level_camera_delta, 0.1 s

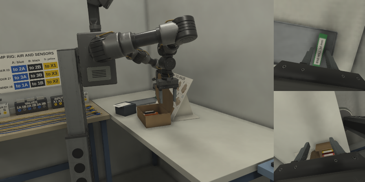R 148 343 1314, -1 100 7, -98 0 -21, 66. L 162 505 2105, -8 98 20, 93 0 37, 40. Base. Camera 540, -1 21 98, 100 7 0

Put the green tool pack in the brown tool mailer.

R500500500 L500504501500500500500 B500500500
